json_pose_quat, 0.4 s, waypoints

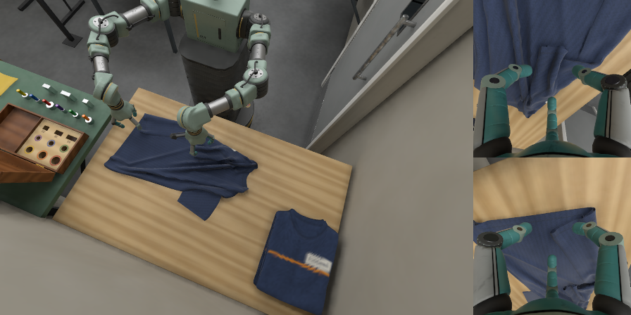R 627 -194 885, 2 0 -100, -71 71 -1, 73, tips 0 -45 146, 39 22 146, -39 22 146. L 618 157 915, -1 0 -100, -48 -88 0, 73, tips 0 44 146, 39 -22 146, -38 -22 147. Base. Camera 922 414 1822, -32 -8 -94, -36 93 4
{"right": {"position": [0.627, -0.194, 0.885], "rotation": [0.010, -0.384, 0.923, -0.003], "gripper": 0.073, "thumb": [0.000, -0.045, 0.146], "index": [0.039, 0.022, 0.146], "middle": [-0.039, 0.022, 0.146]}, "left": {"position": [0.618, 0.157, 0.915], "rotation": [0.001, 0.969, -0.247, -0.003], "gripper": 0.073, "thumb": [0.000, 0.044, 0.146], "index": [0.039, -0.022, 0.146], "middle": [-0.038, -0.022, 0.147]}, "base": [0.000, 0.000, 0.000]}

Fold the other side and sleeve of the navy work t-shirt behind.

{"right": {"position": [0.617, -0.189, 0.880], "rotation": [0.001, -0.384, 0.924, -0.001], "gripper": 0.071, "thumb": [0.000, -0.043, 0.147], "index": [0.037, 0.022, 0.146], "middle": [-0.038, 0.022, 0.146]}, "left": {"position": [0.639, 0.121, 0.906], "rotation": [0.000, 0.925, -0.380, -0.001], "gripper": 0.071, "thumb": [0.000, 0.043, 0.146], "index": [0.037, -0.021, 0.146], "middle": [-0.037, -0.022, 0.147]}}
